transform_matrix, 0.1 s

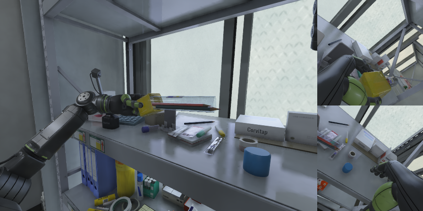R 296 12 1551, 0 0 -100, 100 0 0, 96, tips 15 -12 123, 21 106 124, 4 106 125, -13 107 122, -28 104 102. L 401 337 1444, -14 -99 -4, -99 14 0, 50, tips 15 -12 124, 24 -77 126, 6 -76 125, -10 -43 56, -22 -41 51. Camera 94 61 1495, 78 61 -14, 62 -79 0
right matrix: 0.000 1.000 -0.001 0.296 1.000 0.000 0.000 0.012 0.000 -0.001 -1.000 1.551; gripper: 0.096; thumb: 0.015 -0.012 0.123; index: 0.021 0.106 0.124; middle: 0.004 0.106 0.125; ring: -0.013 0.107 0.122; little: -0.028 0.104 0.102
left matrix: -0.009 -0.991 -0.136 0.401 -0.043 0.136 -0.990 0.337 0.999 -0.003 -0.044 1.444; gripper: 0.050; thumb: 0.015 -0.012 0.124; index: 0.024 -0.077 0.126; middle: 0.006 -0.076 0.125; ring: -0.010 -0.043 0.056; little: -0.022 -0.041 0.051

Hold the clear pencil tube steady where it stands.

right matrix: 0.000 1.000 0.000 0.296 1.000 0.000 0.001 0.012 0.001 0.000 -1.000 1.551
left matrix: -0.015 -0.987 -0.162 0.401 -0.079 0.162 -0.984 0.337 0.997 -0.002 -0.080 1.420; gripper: 0.035; thumb: 0.016 -0.030 0.122; index: 0.023 -0.067 0.124; middle: 0.006 -0.067 0.123; ring: -0.010 -0.042 0.057; little: -0.021 -0.040 0.052
